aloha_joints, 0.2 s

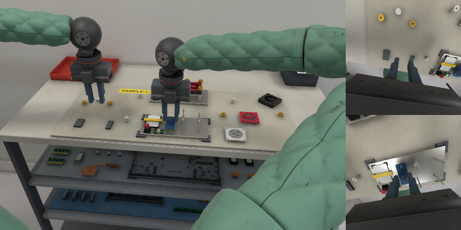R joints 112 39 -113 114 -78 75 -117, 690 -104 53, 0 1 -100, 15 -99 -1, 24. L joints 111 43 -106 117 102 -82 79, 672 132 93, 0 0 -100, 14 -99 0, 24. Torso joints 482. Camera -11 -280 569, 79 19 -58, 24 -97 1
[1.934, 0.756, -1.851, 2.045, 1.787, -1.427, 1.377, 0.22, 1.954, 0.673, -1.964, 1.998, -1.360, 1.311, -2.048, 0.22, 0.482]

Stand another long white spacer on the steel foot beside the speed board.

[1.939, 0.733, -1.843, 2.033, 1.799, -1.430, 1.387, 0.22, 1.991, 0.682, -1.958, 1.973, -1.316, 1.339, -2.088, 0.22, 0.482]
